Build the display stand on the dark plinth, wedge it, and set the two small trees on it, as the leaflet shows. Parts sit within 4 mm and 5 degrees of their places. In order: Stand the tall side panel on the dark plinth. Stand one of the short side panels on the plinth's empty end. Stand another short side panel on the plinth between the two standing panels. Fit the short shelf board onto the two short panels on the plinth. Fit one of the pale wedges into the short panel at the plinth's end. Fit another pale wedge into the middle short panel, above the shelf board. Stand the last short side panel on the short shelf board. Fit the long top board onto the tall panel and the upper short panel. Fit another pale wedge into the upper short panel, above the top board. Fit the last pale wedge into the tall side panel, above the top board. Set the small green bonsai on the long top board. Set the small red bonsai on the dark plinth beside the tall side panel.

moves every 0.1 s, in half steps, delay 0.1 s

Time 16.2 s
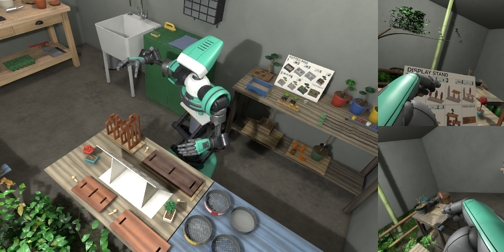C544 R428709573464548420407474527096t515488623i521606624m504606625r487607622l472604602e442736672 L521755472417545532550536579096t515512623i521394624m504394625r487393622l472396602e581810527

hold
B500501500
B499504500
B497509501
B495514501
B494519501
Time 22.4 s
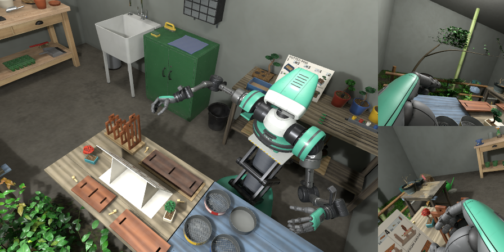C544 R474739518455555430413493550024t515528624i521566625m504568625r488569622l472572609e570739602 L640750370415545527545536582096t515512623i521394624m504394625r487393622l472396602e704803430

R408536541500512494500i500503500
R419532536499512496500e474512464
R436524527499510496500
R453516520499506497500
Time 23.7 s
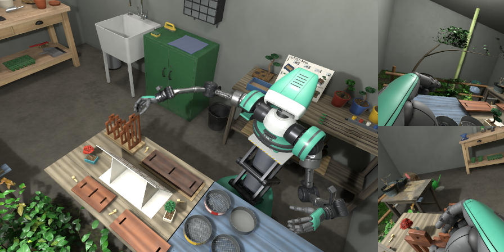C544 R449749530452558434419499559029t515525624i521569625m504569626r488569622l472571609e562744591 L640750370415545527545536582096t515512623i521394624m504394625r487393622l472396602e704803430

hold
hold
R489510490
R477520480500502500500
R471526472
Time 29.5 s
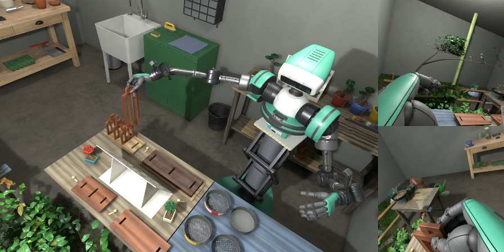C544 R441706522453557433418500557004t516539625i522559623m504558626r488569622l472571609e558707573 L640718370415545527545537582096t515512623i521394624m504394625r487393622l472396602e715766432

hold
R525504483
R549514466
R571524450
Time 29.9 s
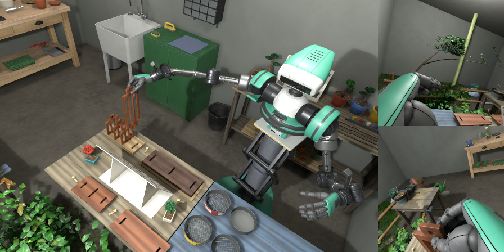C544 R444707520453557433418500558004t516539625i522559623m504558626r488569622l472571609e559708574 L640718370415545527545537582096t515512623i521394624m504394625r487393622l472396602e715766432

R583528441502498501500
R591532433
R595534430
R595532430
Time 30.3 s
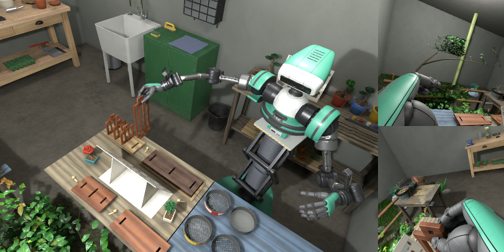C544 R461713508452557433418499557004t516539625i522559623m504558626r488569622l472571609e561712583 L640718370415545527545537582096t515512623i521394624m504394625r487393622l472396602e715766432

R592532431
R592532431500498500500
R595534430
R595532430
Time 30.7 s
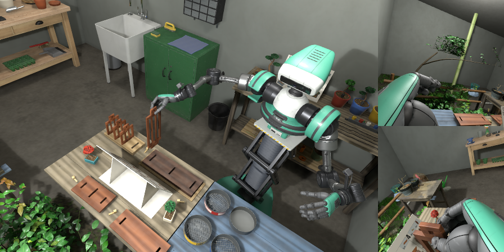C544 R479720494452557433418498557004t516539625i522559623m504558626r488569622l472571609e562715585 L640718370415545527545537582096t515512623i521394624m504394625r487393622l472396602e715766432

R592530431
R592532431
R592534431502498501500
R592532431
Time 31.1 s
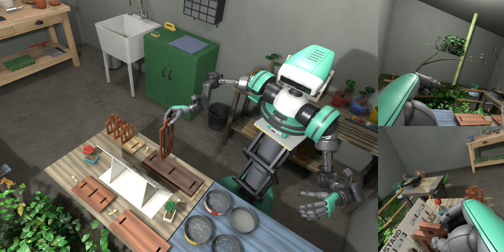C544 R498727481453557433418498557004t516539625i522559623m504558626r488569622l472571609e561718580 L640718370415545527545537582096t515512623i521394624m504394625r487393622l472396602e715766432

R592532431
R594532432e492518442
R592532431500498500500e490500434
R592530431e490486429
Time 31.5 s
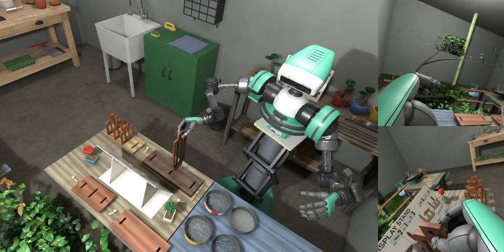C544 R517734467453557433417498556004t516539625i522559623m504558626r488569622l472571609e559723569 L640718370415545527545537582096t515512623i521394624m504394625r487393622l472396602e715766432

R590530433e492486428
R583532439502500501500e496488429
R571534450e501490433
R547538467e502492456
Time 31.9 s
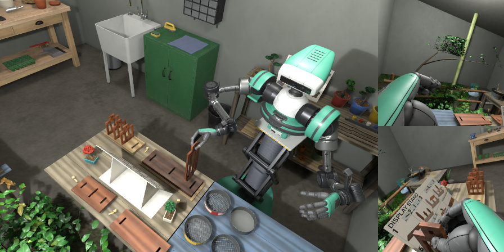C544 R535740454453557433417497556004t516539625i522559623m504558626r488569622l472571609e558721554 L640718370415545527545537582096t515512623i521394624m504394625r487393622l472396602e715766432

R522540484500498500500e501492479
R507528498e500494494
R502510501 L499498502501500498500
hold
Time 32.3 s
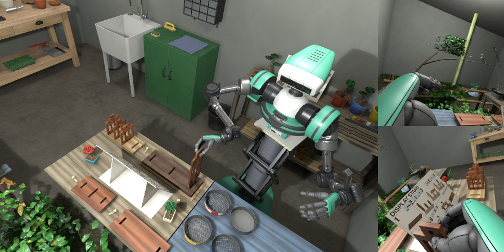C544 R539747450453557433417497556004t516539625i522559623m504558626r488569622l472571609e558719548 L640718370415545527545537582096t515512623i521394624m504394625r487393622l472396602e715766432

hold
R499506496
R497512491501500503500e500494487 L500500500
R499514491e501492485
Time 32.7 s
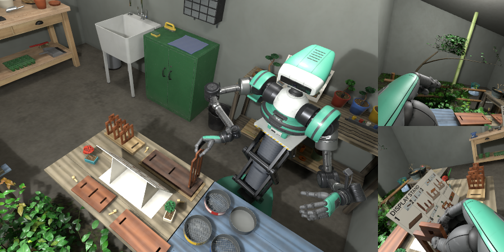C544 R539748450453558433417497555004t516539625i522559623m504558626r488569622l472571609e558719548 L640718370415545527545536582096t515512623i521394624m504394625r487393622l472396602e716766432

R499512496e501494492
R500510500e501498498
R501512503e501500498
R501512503
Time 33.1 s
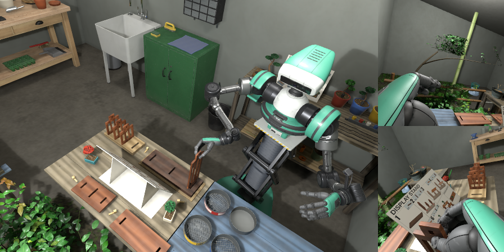C544 R539750449452557433417495555004t517539625i522559623m505558626r488569622l472571609e558718546 L640718370415545527545536582096t515512623i521394624m504394625r487393622l472396602e716766432

hold
hold
R498500499
R499490502e499484497
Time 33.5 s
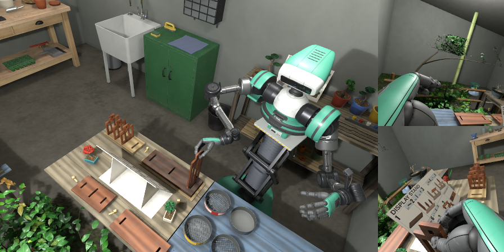C544 R539750449452556433417495555004t517539625i522559623m505558626r488569622l472571609e558718546 L640718370415545527545536582096t515512623i521394624m504394625r487393622l472396602e716766432

R499488502e499484497
Re498488499
hold
hold
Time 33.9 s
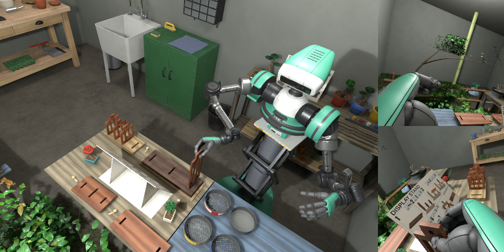C544 R539748449453557433417496555004t517539625i522559623m504558626r488569622l472571609e558716546 L640718370415545527545536582096t515512623i521394624m504394625r487393622l472396602e716766432

R498498499498498499500
R497502501498496499500e498488506
R499506502e499486504
R499508502e500490500
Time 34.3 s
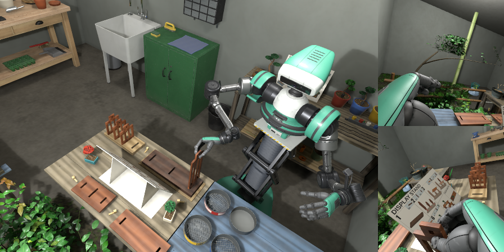C544 R539749449454557432416496554004t517539625i522559623m504558626r488569622l472571609e558715547 L640718370415545527545536582096t515512623i521394624m504394625r487393622l472396602e716766431

R500510500e499488496
R500512500e499490496
Re500494494
hold
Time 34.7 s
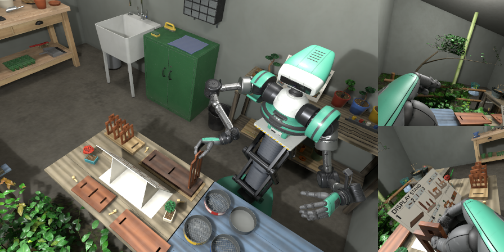C544 R539750449454556431416496554004t517539625i522559623m505558626r488569622l472571609e558712546 L640718370415545527545536582096t515512623i521394624m504394625r487393622l472396602e716766432

hold
R499510502
R499508502
R499498502e501488498
R500488500e499472496
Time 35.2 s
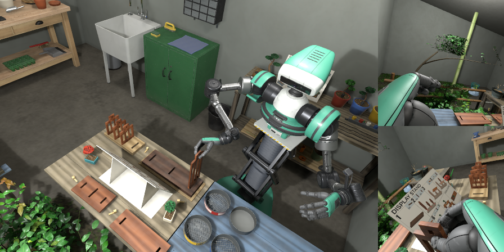C544 R539750449454556432416496554004t517539625i522559623m505558626r488569622l472571609e558711546 L640718370415545527545536582096t515512623i521394624m504394625r487393622l472396602e716766431

R500486500e501476498
Re500492500
hold
hold
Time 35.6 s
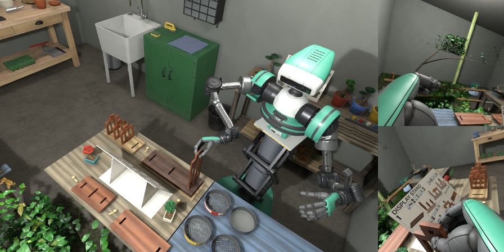C544 R539748449454557432416496554004t517539625i522559623m504558626r488569622l472571609e558707546 L640718370415545527545536582096t515512623i521394624m504394625r487393622l472396602e716765432

hold
hold
R500500500499500502500
R502504501e502492494
